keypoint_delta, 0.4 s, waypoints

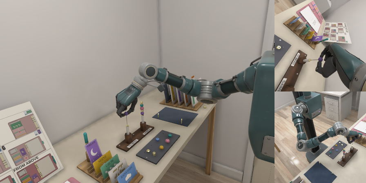R -81 342 696, -27 94 23, -70 -3 -71, 5, tips 18 32 106, 18 60 108, 7 44 68, -10 42 61, -22 40 54. Base. Camera 480, -3 32 95, 100 8 0

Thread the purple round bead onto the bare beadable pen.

R478523522541514453547514459t501500500i501496498m500500499r500500500l501500499 B500500501
